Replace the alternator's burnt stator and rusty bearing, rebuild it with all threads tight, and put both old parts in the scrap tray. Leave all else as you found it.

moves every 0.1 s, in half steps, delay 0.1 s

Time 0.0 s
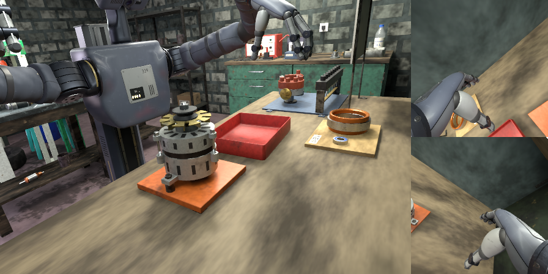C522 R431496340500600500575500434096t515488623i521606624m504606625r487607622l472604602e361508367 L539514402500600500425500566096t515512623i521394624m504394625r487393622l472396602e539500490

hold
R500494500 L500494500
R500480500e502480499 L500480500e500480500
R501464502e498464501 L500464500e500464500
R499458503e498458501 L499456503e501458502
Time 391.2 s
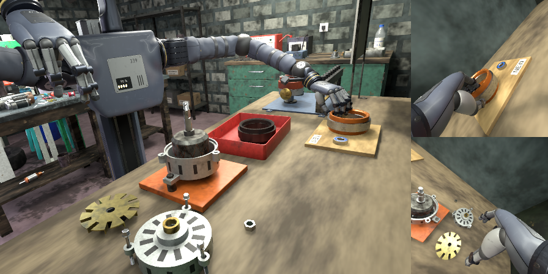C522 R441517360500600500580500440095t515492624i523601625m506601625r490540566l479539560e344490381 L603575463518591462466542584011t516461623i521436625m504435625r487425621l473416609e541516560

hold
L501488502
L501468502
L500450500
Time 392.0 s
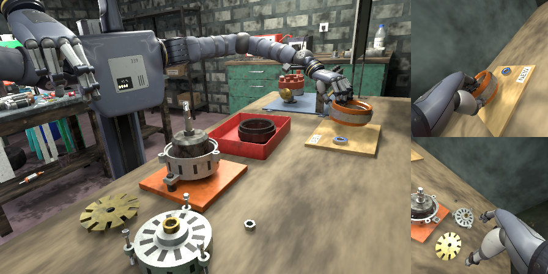C522 R441517360500600500580500440095t515492624i523601625m506601625r490540566l479539560e344490381 L603564463515592464465539585011t518460623i522434626m505435626r488428621l472421610e540513561

Lt503459472i497531485m500517491r500506499l502501500
hold
L497490499495500498500
hold
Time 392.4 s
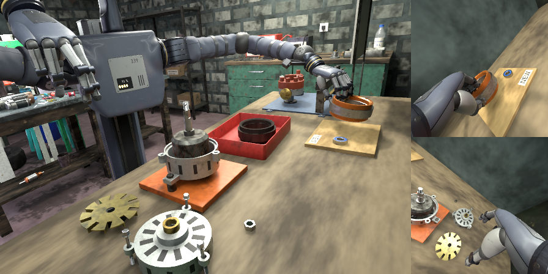C522 R441517360500600500580500440095t515492624i523601625m506601625r490540566l479539560e344490381 L603561463515592464465539585011t518461623i522435626m504435626r488429621l474421610e539513562

L496490501495500498500
hold
L496490501495500498500t502459473
hold
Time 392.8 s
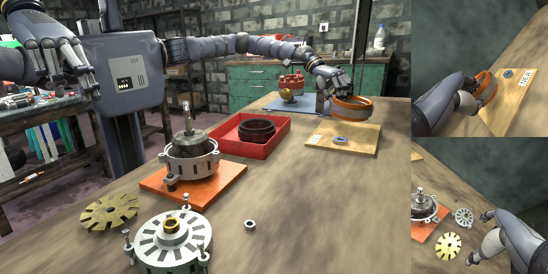C522 R441517360500600500580500440095t515492624i523601625m506601625r490540566l479539560e344490381 L603561463515592463465540585011t518461623i522435626m504435626r488429621l474421610e539513562

hold
L496492501
hold
L486490490497504497500
L468490469497510497500
L450488450495516498500t501459474i498532485l501500500
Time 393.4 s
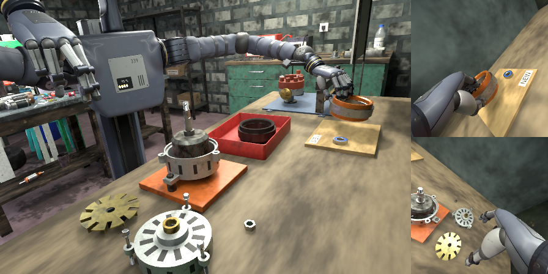C522 R441517360500600500580500440095t515492624i523601625m506601625r490540566l479539560e344490381 L602561462515592463466540585011t518461623i522435626m504435626r488429621l474421610e539513562

L440488439495522498500
L433488433497524497500e514488467
L432490431497524499500
L432488431495524498500
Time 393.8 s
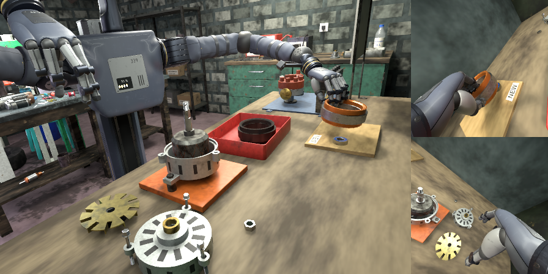C522 R441517360500600500580500440095t515492624i523601625m506601625r490540566l479539560e344490381 L590561449509592461479540589011t517461623i520435625m504435626r488429621l474421610e542512556

L431492433496524499500
L432490431496522499500
L435490432497522497500t502460475m501517491l499500500
L435490432495524498500
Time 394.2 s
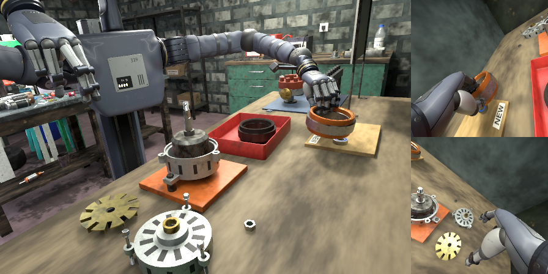C522 R441518360500600500580500440095t515492624i523601625m506601625r490540566l479539560e344489381 L576561433502592460495540591011t516461623i520434626m504435626r488429621l474421610e546510547

L433492433496524499500
L433492433496522499500
L435490432496524499500
L435492432496524499500
